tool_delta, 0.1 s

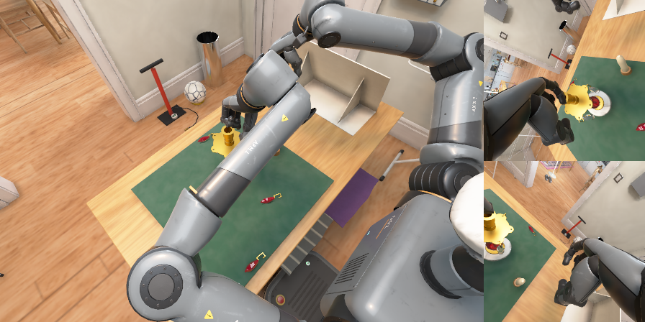R 112 435 571, 18 98 -9, -74 19 65, 16, tips 17 23 107, 26 69 109, 6 44 74, -13 40 66. L -24 464 379, -19 94 -28, 40 -19 -90, 16, tips 17 -24 108, 26 -69 109, 6 -44 75, -13 -40 66. Camera 762, -3 84 54, 100 3 0

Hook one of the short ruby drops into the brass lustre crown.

R474507488492501490501t500500500i500500499m500500500r500500500 L549526531500491495501t500500500i500500500m500500499r500500500
